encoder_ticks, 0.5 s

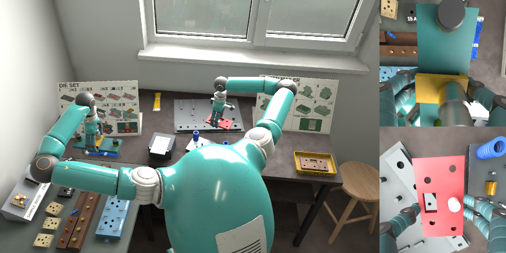R joints 104 84 -80 111 97 -81 -78, 479 -284 867, -1 0 -100, -62 78 1, 64, tips 0 -43 146, 12 38 146, -12 38 147. L joints 105 93 -62 110 -73 98 11, 455 333 989, 0 0 -100, 84 -54 0, 65, tips 0 41 145, 12 -41 146, -12 -41 146. Torso joints 396. Base. Camera -545 362 1979, 65 -31 -69, -42 -91 1
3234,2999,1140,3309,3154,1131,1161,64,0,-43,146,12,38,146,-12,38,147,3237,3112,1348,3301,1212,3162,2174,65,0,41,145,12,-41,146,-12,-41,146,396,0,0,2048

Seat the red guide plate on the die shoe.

3240,2951,1146,3269,3150,1122,1150,49,0,-17,141,12,18,143,-12,18,143,3242,3112,1351,3301,1216,3168,2175,50,0,-6,126,12,-1,135,-12,0,133,397,-10,-3,2026
